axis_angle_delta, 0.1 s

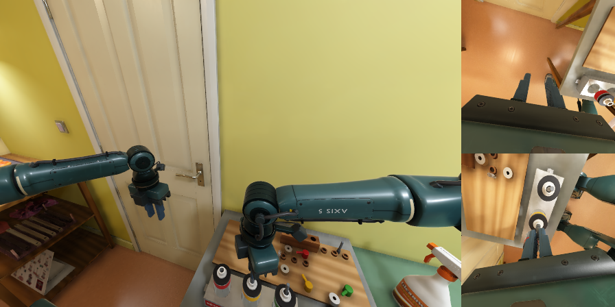R 343 43 178, 0 0 -100, -87 -49 0, 6. L 401 380 191, 1 0 -100, 0 -100 0, 31. Base. Camera 117 28 588, 86 28 -42, 31 -95 0

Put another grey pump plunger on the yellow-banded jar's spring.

right position: 0.0 0.0 -1.5; gripper: 0.6
left position: 0.0 0.0 0.0
base: 0.0 0.0 0.0
